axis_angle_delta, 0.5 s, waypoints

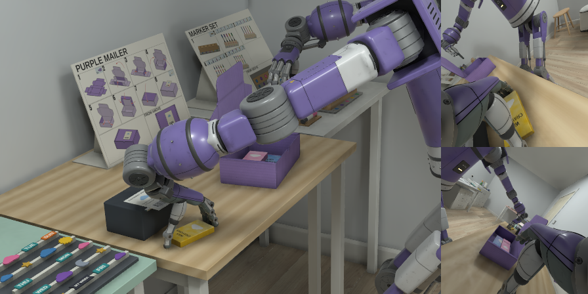R 433 -271 932, 1 40 -92, 3 91 40, 96, tips 16 -14 122, 21 108 123, 4 109 125, -12 109 120. L 467 378 790, -1 -2 -100, 45 89 -2, 96, tips 15 20 119, 21 -114 120, 4 -114 121, -12 -114 118. Base. Camera -145 1705 1548, 35 -87 -36, -93 -35 -5

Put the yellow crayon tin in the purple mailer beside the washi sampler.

right thumb: 0.0 0.0 0.1; index: 0.0 0.0 0.0; middle: 0.0 0.0 0.0; ring: 0.0 -0.1 0.0
left position: 0.0 0.0 0.0; thumb: 0.0 -0.4 0.3; index: 0.0 0.7 0.4; middle: 0.0 1.8 0.5; ring: 0.0 1.4 0.3
base: 0.0 0.0 0.0
